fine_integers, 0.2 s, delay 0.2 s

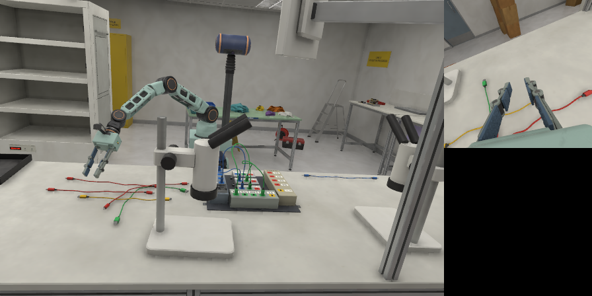R 706 -488 125, 77 -20 -61, -24 -97 1, 36. Base. Camera 1801 -111 606, -94 12 -31, 10 99 8
70606,-48814,12528,26990,-3278,13294,3583,0,0,0

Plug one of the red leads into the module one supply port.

70662,-48769,12576,26986,-3263,13293,3584,1239,2424,-53
